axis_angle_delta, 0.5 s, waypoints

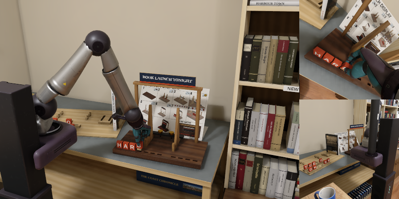R 381 -289 82, 0 0 -100, 100 5 0, 11, tips 15 33 124, 23 59 125, 7 59 125, -10 42 56, -22 42 51. Base. Camera -788 -826 802, 86 35 -36, 38 -93 -1

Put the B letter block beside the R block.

position: 0.0 0.2 0.0; gripper: 0.0; thumb: 0.2 2.0 -0.7; index: -0.2 -1.1 -0.4; middle: -0.1 -1.0 -0.4; ring: 0.1 0.0 0.0; little: 0.0 0.0 0.0
base: 0.0 0.0 0.0
